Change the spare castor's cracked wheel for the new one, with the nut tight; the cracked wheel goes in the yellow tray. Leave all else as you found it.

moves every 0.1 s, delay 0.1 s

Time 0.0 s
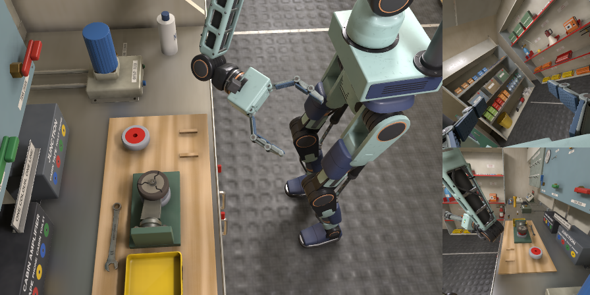C555 R546699404577508436440543433138e523616473

hold
B501502500
B504506500
B509513500
B513519500
B517525500
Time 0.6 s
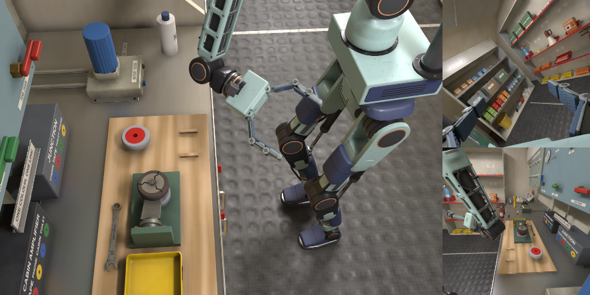C555 R544699400577508436440543433138e522616470

B520529500
B522532500
B523534500
B523534500
B523533500
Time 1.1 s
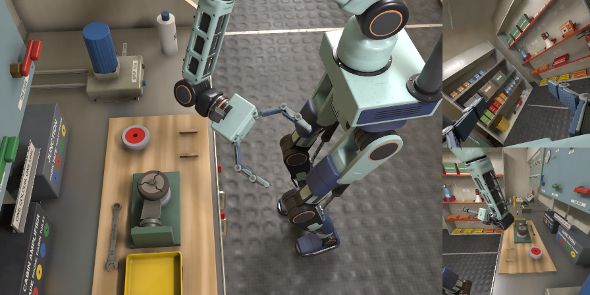C555 R535699381577508436440543433138e514616452

B522532500
B520530500
B517526500
B514521500
B511515499
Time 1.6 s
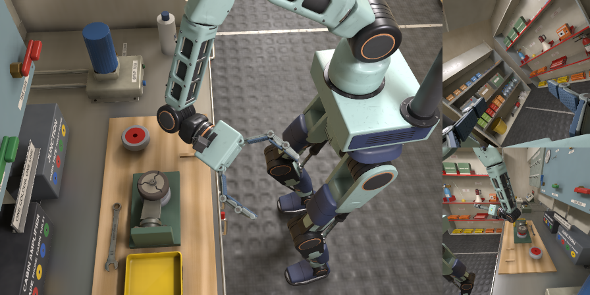C555 R528699363577508437440543433138e506616433

B506509500
hold
hold
hold
hold
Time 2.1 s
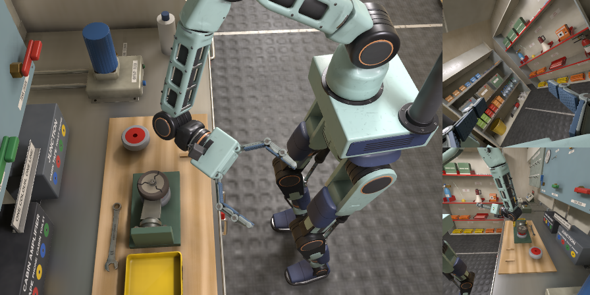C555 R526699360577508437440543433138e504616429

hold
hold
R496500501503500501500
R490500502507500503487
R481501505513499506500
R472500507519499509474
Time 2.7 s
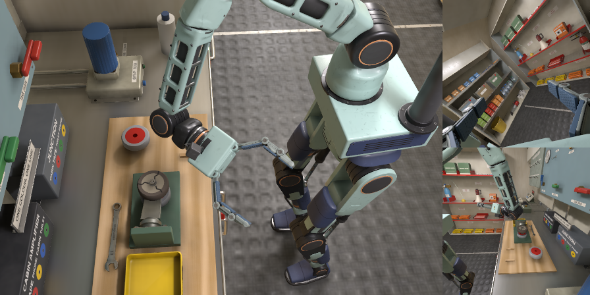C555 R524699360577512437439545435138e505614428

R463495510524499511500
R457489512526499513480
R455481512524500514500
R454474512522501514486
R454474512520502514500
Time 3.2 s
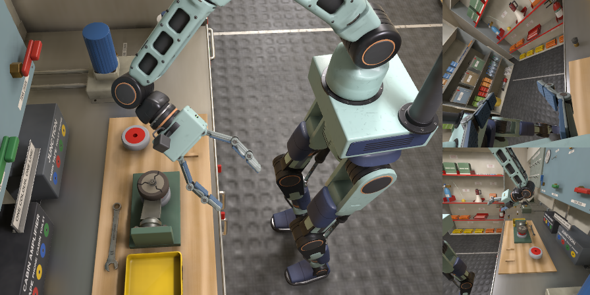C555 R504694366570552451429555456102e517601423

R453479511519502515486
R452493510518502515500
R452509508516503515488
R453525506514503515500
R455535504513502515491
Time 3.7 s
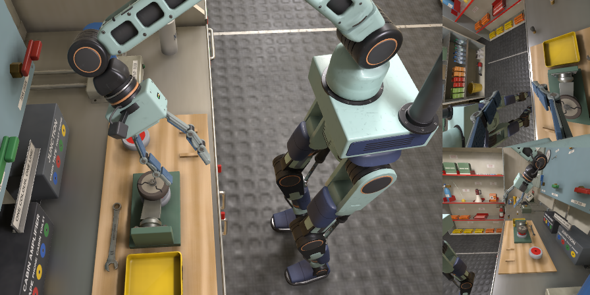C555 R478687371549582472413545478075e521598417

R455541502512502516500
R456542500511503516490
R456543498510503517500
R457542497510502517489
R461538495508502516500
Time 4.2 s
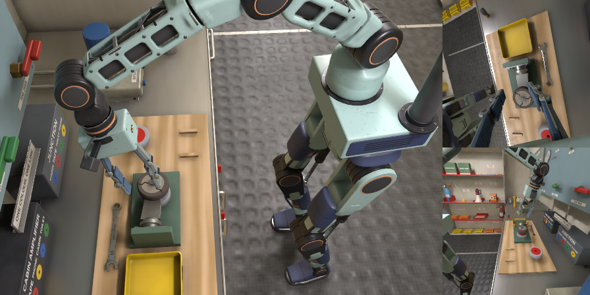C555 R453707372522597490403521490058e515609406

R467532494506502514500
R478523496504501511500
R487515498502500507500
R495508498501500503500
hold
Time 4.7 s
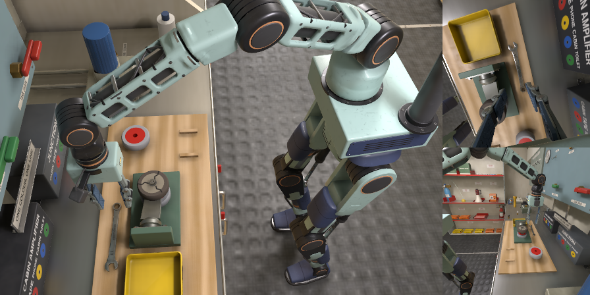C555 R438721369501600500400501494050e513618398

R500501500
hold
R500501500500500500494
R499506500
R497513499500501500476
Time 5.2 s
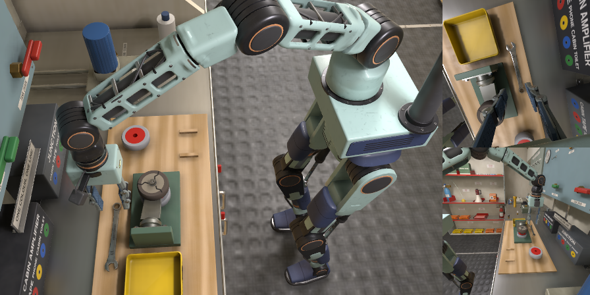C555 R437722369500600500400500495044e513618398

R495522498
R494528497500501501500
R496532497
R498531498500501500500
R499525499
